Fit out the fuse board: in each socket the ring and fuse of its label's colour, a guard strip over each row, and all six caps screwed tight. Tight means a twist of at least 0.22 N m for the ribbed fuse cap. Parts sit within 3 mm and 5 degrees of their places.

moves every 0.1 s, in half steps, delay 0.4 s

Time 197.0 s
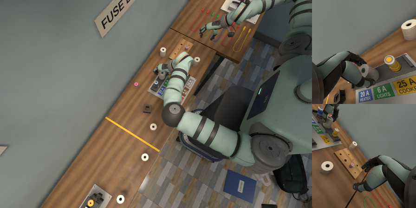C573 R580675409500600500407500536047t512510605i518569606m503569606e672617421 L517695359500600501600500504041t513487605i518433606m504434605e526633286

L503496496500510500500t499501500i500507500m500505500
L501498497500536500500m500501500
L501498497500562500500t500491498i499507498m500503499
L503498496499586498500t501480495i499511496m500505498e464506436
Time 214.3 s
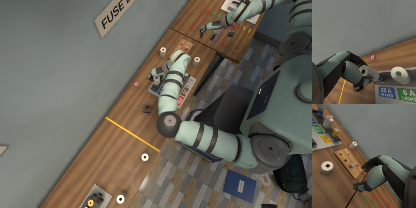C573 R580675408500600500407500536047t512510605i518569606m503569606e672617421 L508682345500600500600500506028t513482604i518442605m503441605e519628272

L501526497
L503518496
L503510496
hold
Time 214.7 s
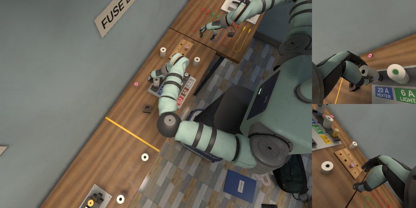C573 R580675409500600500407500536047t512510605i518569606m503569606e672617421 L508689345500600500600500506028t513482604i518442605m503441605e520634273

hold
L501500497500506500500
L501500497500516500500
L503498496500540500500
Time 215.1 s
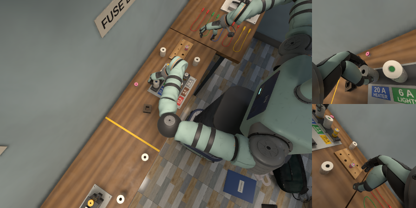C573 R580675409500600500407500536047t512510605i518569606m503569606e672617421 L508693345500600500600500506028t513482604i518442605m503441605e520635273

L503500496500564500500
L503500496502586499500e484506431
L504500495502602499500
L504500495500610500500
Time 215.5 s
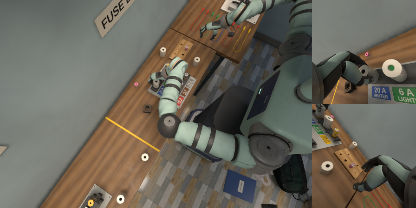C573 R580675409500600500407500536047t512510605i518569606m503569606e672617421 L508693345500600500600500491028t513482604i518442605m503441605e519636270

L506500494500612500500
L505500493500606500500t501477493m501509497
L502500492501602497500
L501500493501602497500
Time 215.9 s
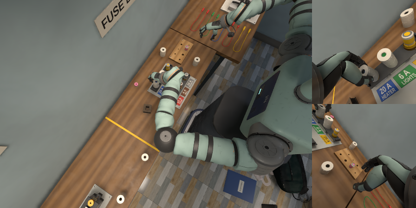C573 R580675408500600500407500536047t512510605i518569606m503569606e672617421 L508693345500600499568500427028t513482604i518442605m503441605e516637254

L501500493502602499500
L501500493502606499500
L499500494502608499500
L499498494502602499500
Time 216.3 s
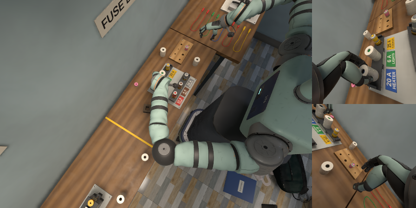C573 R580675409500600500407500536047t512510605i518569606m503569606e672617421 L509693344500600499506499400028t513481604i518442605m504440605e516636250

L501498493500592500500t501479494i499515495m500509497
L502498495500566500500t500491498i500507498m500504499
L502498495500536500500t501500500i500499500m501500500
L502498495498510501500t500501500m500499500
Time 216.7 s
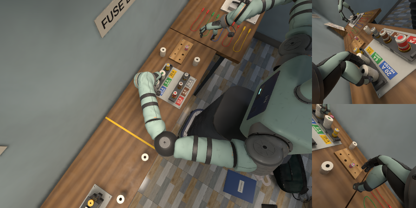C573 R580675408500600500407500536047t512510605i518569606m503569606e672617421 L509694344500600500433500426028t513481604i518442605m504440605e519642264

L502498495498492501500t500501500i500498500m500498500
L501498497500468500500t500502500i500498500m500498500
L502498499501442502500t501503500i500496500m500496500e482500441
L502498499501420502500t501507500i500492500m500492500
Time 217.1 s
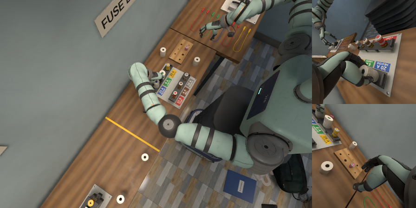C573 R580675409500600500407500536047t512510605i518569606m503569606e672617421 L509694343500600500409500459031t512483604i518440605m504439605e521641274

L500496500500402500500t500505500m500494500
L500496500502394499500m500497500
L500496500503394501500
L503496501503396501500
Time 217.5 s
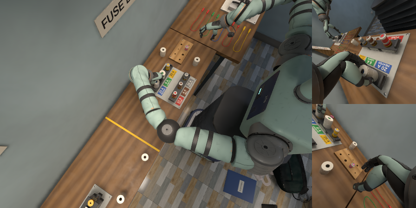C573 R580675408500600500407500536047t512510605i518569606m503569606e672617421 L509694344499600499432499426039t513487604i518436605m504434605e518641262

L504496500502400499500
L503496501502400499500
L498496501503396501500
L497496499503392501500
